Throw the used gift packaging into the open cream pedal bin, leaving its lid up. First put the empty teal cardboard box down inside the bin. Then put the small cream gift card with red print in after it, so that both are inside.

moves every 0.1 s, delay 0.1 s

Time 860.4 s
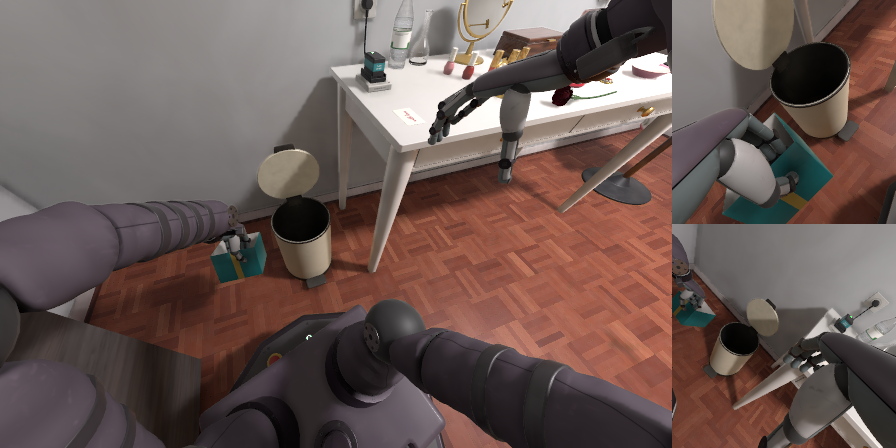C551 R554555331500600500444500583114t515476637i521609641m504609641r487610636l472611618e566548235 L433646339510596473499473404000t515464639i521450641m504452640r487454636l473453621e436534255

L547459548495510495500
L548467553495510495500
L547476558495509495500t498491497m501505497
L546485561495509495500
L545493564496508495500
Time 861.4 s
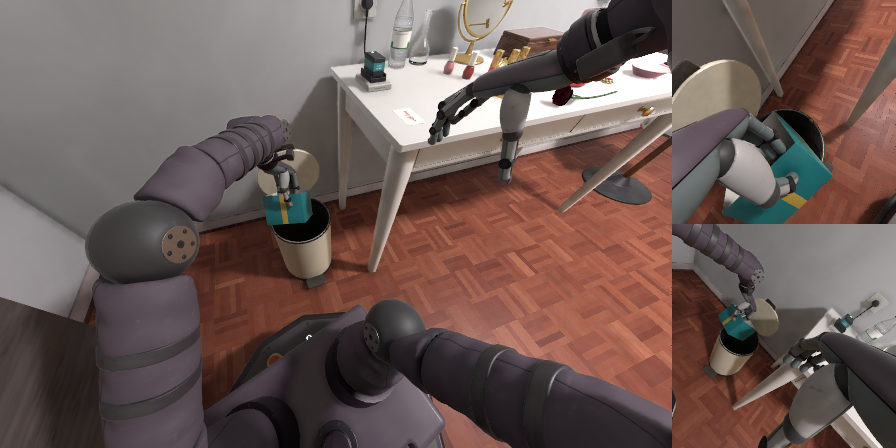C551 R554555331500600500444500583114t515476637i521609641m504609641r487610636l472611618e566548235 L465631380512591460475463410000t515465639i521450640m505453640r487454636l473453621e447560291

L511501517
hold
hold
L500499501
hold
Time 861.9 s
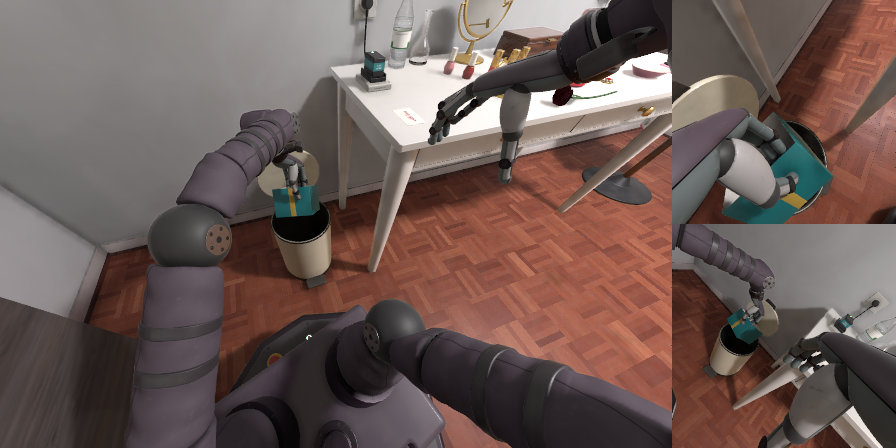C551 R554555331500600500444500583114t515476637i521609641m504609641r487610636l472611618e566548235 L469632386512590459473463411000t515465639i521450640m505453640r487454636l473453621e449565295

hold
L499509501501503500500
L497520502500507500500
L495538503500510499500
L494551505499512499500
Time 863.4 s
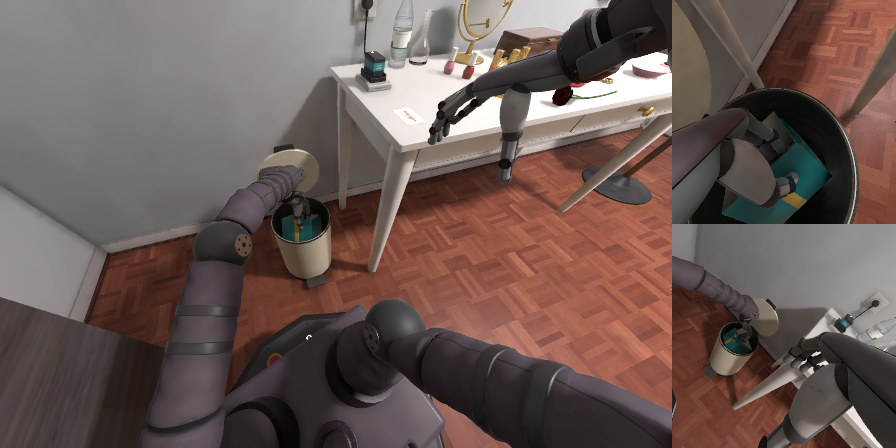C551 R554555331500600500444500583114t515476637i521609641m504609641r487610636l472611618e566548235 L466681390507590457460462416000t515465639i521450640m505453640r487454636l473453621e447591307

L500567499
L500566499
L501561499
L500554499
L500544500
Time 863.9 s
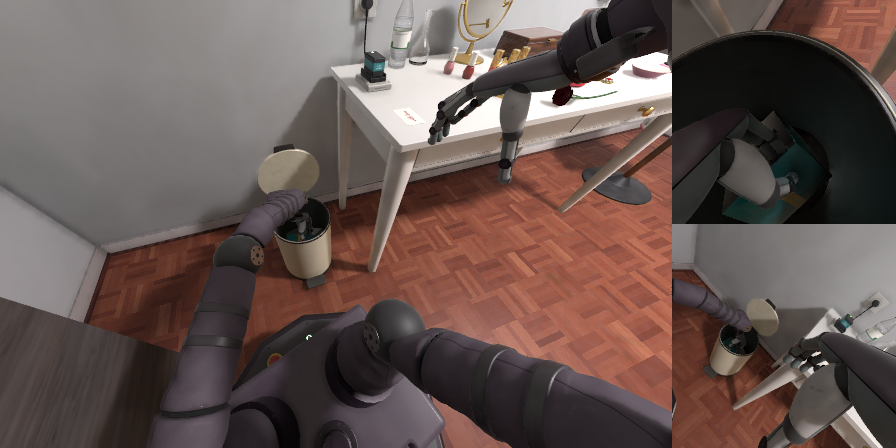C551 R554555331500600500444500583114t515476637i521609641m504609641r487610636l472611618e566548235 L466707389507590457460462416000t515465639i521450640m505453640r487454636l473453621e448608311

L500534500
L500525500
L500517500
hold
hold
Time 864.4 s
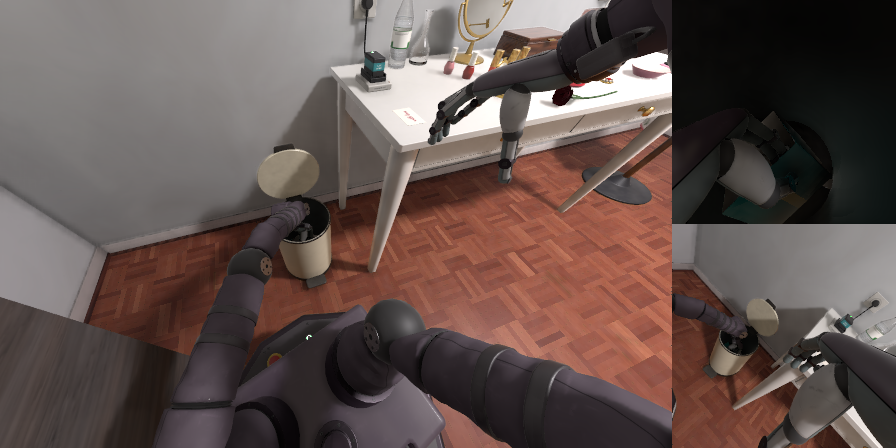C551 R554555331500600500444500583114t515476637i521609641m504609641r487610636l472611618e566548235 L466721389507590457460463416000t515465639i521450640m505453640r487454636l473453621e449622311

hold
hold
Lt499493498i500506497m500503498
L500498499t500498499i500502499m500501499
L500497500t500501500i500499500m500499500r500499500l500499500
L500495500t500503500i499497500m500497500r500496500l500496500
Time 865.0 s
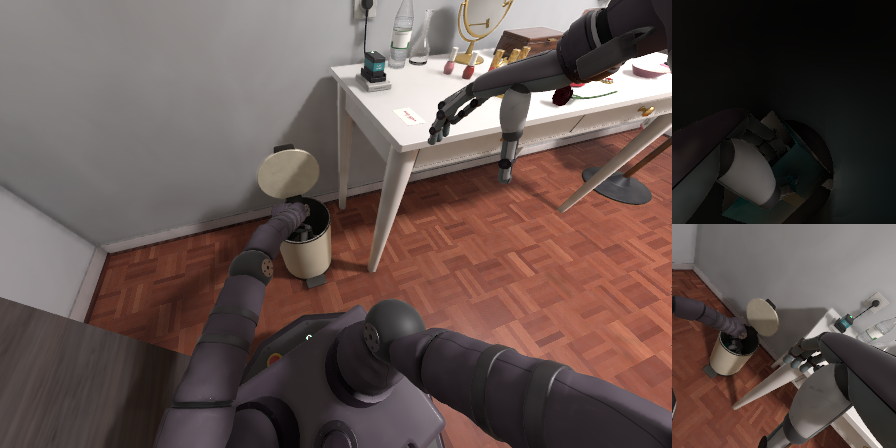C551 R554555331500600500444500583114t515476637i521609641m504609641r487610636l472611618e566548235 L466722389507590457461463416000t515466639i521450640m505452640r488455635l473453621e449622311

L500491500t500505500i500495500m500495500r500494500l500494500
L500484499t500517500i500484500m500483500r500480500l500481500
L500472499t500527500i500474500m500478500r500475501l500475500
L500459500t500533500i500470500m500468500r500466501l500469501
L499444500t500534500i500466500m500468501r500464500l500464500
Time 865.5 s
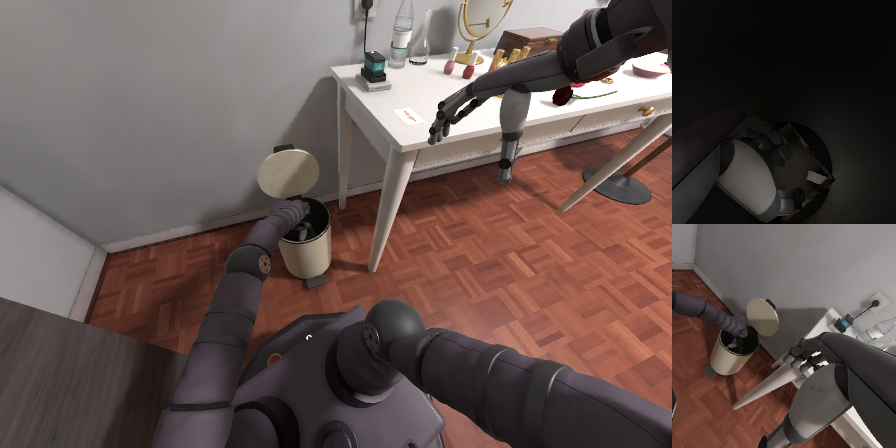C551 R554555331500600500444500583114t515476637i521609641m504609641r487610636l472611618e566548235 L466715389507590457461463416058t515496640i521421641m505425640r487423637l473422622e448614311

L499432500t500526499i500473500m500469500r500474500l500472499
L500424500r500483499
L500420500
L500419500l500497498
L499419499
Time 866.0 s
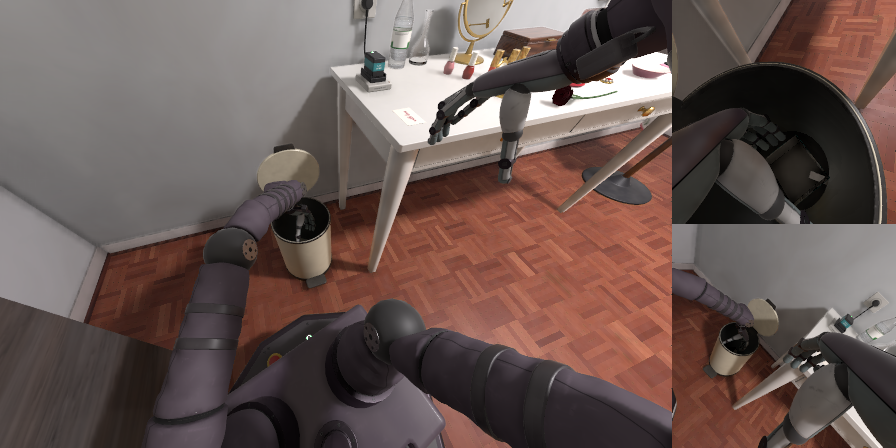C551 R554555331500600500444500583114t515476637i521609641m504609641r487610636l472611618e566548235 L466688390507590457461463416112t515521639i521394641m504394640r487393636l473394621e446594308

L500419499500501499500
L500419499501501499500l500501501e500461485
L500418499504502498500e499459483
L501418498507503498500l500499500
L500418497510505496500l500499499
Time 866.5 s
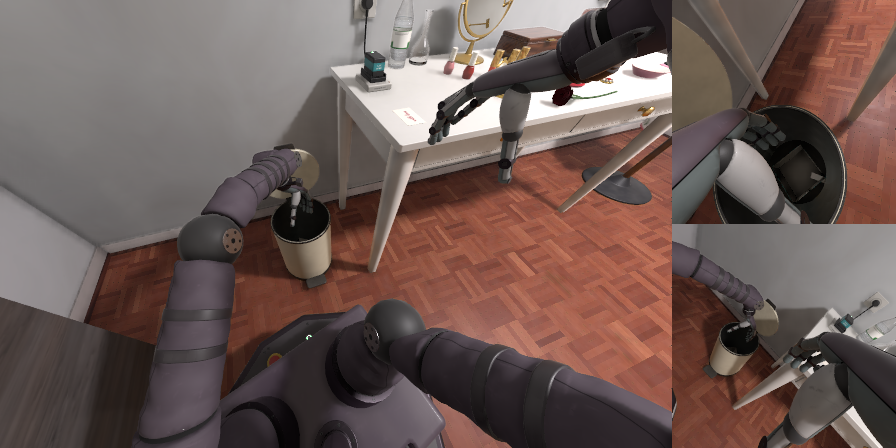C551 R554555331500600500444500583114t515476637i521609641m504609641r487610636l472611618e566548235 L466657390507592460459467415113t515521638i521394641m504394640r487393636l472392620e446577302

L501418495513506495500
L501418495515507494500
L502418494517508494500
L503418495518508494500
L505418494518508494500
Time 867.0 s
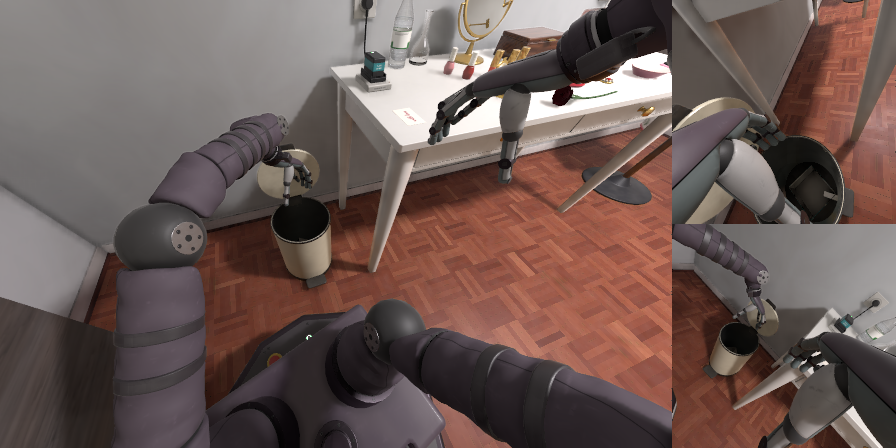C551 R554555331500600500444500583114t515476637i521609641m504609641r487610636l472611618e566548235 L467627389511597478449486415113t515521638i521394641m504394640r487393636l473396622e440559290

L508419495518508494500
L514421495518508493500
L521424495518508493500
L529427496517507494500
L538431496516507494500
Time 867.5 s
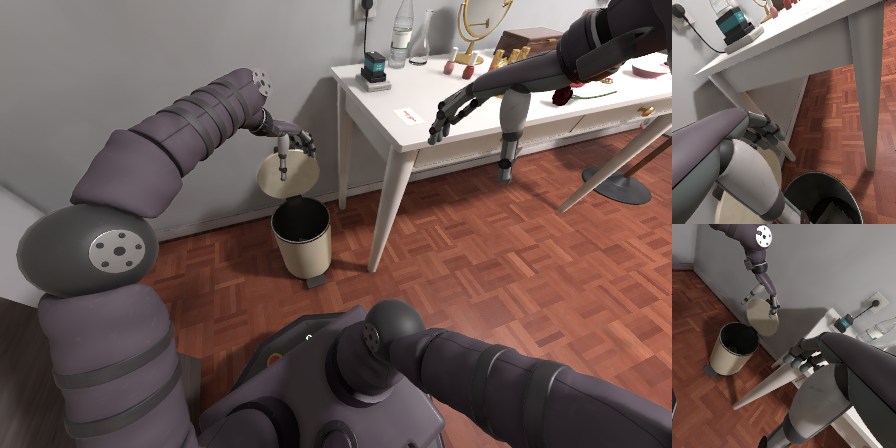C551 R554555331500600500444500583114t515476637i521609641m504609641r487610636l472611618e566548235 L472600389517599498441509420113t515521638i521394641m504394640r487393636l473396622e437550281

L545435497515507495500
L552440497514506495500
L557446498512505495500
L562451498511505496500
L564454499511505496500
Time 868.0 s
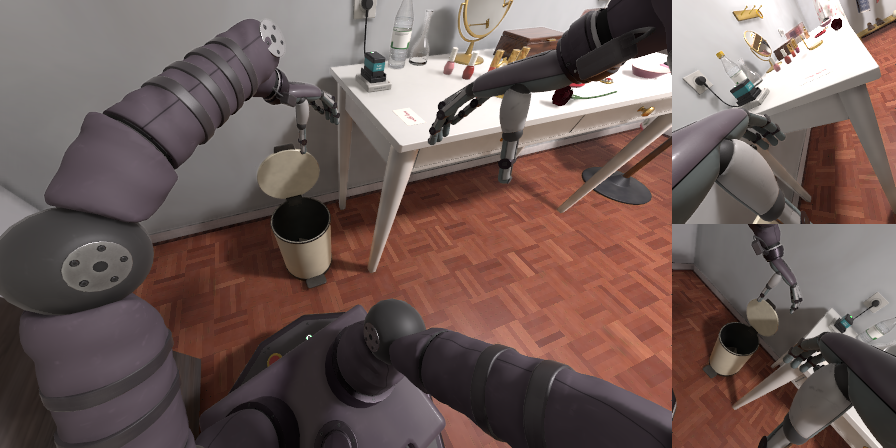C551 R554555331500600500444500583114t515476637i521609641m504609641r487610636l472611618e566548235 L493575389524596516436528429113t515521638i521394641m504394640r487393636l473396622e443546276

L567459500511505496500
L569465501510506495500
L571478504510508494500
L571492507510509493500
L563506509509510493500
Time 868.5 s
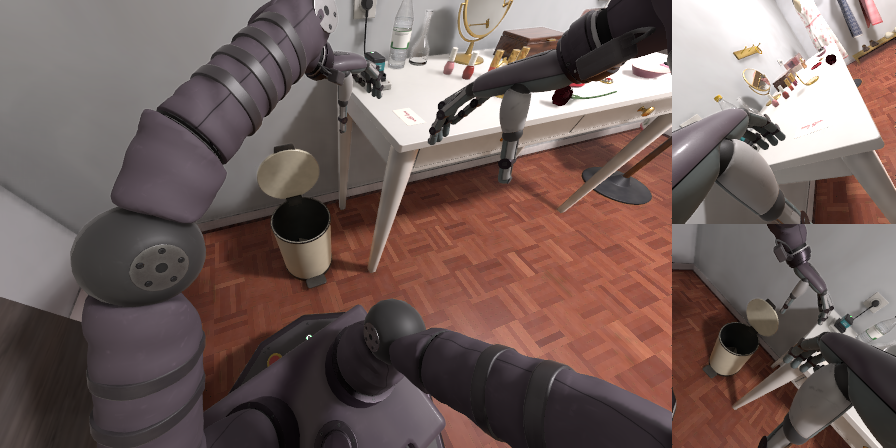C551 R554555331500600500444500583114t515476637i521609641m504609641r487610636l472611618e566548235 L517563391530592525432539438113t515521638i521394641m504394640r487393636l473396622e453548279

L553514510507510493500
L538517509505508494500
L527516508503506495500
L516511504502504497500
hold
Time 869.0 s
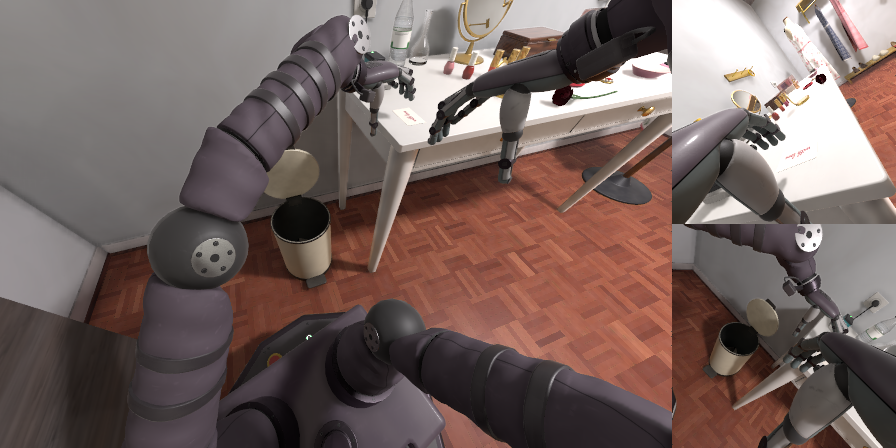C551 R554555331500600500444500583114t515476637i521609641m504609641r487610636l472611618e566548235 L535568394540587528429549449113t515521638i521394641m504394640r487393636l473396622e461555285

hold
hold
L500499500
hold
hold
hold
